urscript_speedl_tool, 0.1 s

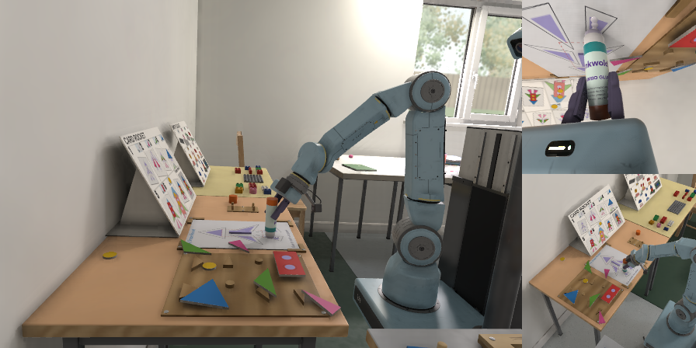R 54 279 876, -55 81 -22, 42 3 -91, 29. Base. Camera 349, 1 19 98, 100 -6 0

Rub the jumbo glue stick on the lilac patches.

speedl(in_tool([0.012, 0.027, -0.010, 0.00, 0.00, 0.00]), a=5)
rq_move(255)
set_base([0.000, 0.000, 0.00])
